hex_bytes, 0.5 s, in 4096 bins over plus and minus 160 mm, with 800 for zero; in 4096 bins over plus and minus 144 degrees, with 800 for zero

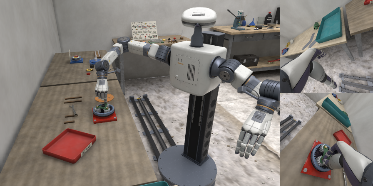R -222 620 1172, -1 100 0, 7 0 -100, 0, tips 15 42 123, 17 54 124, 6 43 72, -10 40 64, -21 39 58. L 392 517 622, 0 100 0, 72 0 69, 96, tips 15 12 123, 21 -106 124, 4 -106 125, -13 -107 122, -28 -104 102. Base. Camera 705, 0 44 90, 100 1 0

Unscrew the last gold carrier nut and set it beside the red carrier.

81180E7FC8028034FDFFF7FE7FB8018008008008017FF7C68058037C67F88097D3800800800800800800000800800800800800800800800800800800800800800800800800800
